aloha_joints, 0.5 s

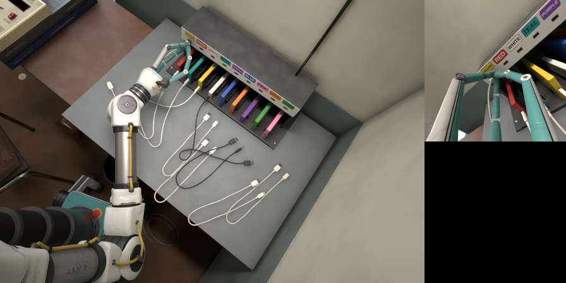R joints 2 21 -17 109 131 42 51, 675 -262 147, 96 -27 -5, -12 -23 -96, 1, tips 0 -8 199, 3 0 197, -7 7 199. Torso joints 464. Base. Camera 180 -464 841, 32 3 -95, 33 -94 8
[0.030, 0.369, -0.298, 1.905, 2.288, 0.727, 0.895, 0.00, 0.000, -0.008, 0.199, 0.003, 0.000, 0.197, -0.007, 0.007, 0.199, 0.464, 0.000, 0.000, 0.000]

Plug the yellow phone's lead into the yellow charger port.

[0.036, 0.375, -0.303, 1.900, 2.301, 0.718, 0.892, 0.00, 0.000, -0.001, 0.197, -0.004, -0.002, 0.195, 0.002, -0.002, 0.195, 0.464, 0.000, 0.000, 0.000]
